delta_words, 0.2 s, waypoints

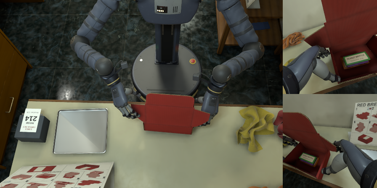R -90 1080 453, 64 76 -7, -7 -3 -100, 83, tips 15 -1 125, 21 97 125, 4 96 125, -13 95 121, -27 94 107. L 164 1133 430, -39 92 5, 0 -5 100, 87, tips 20 8 123, 19 -95 125, 4 -94 126, -13 -94 122, -27 -92 108. Base. Camera 1218, -6 90 42, 100 7 0

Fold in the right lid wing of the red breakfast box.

R right 40 down 4 away 8 tipnear 2 cw 2 close 3t500500500i500497501m500499500l500502500 L left 1 down 19 tipnear 1 tipright 1 close 12t488490501i501500500m500500500r500500500l499497498 B500500500
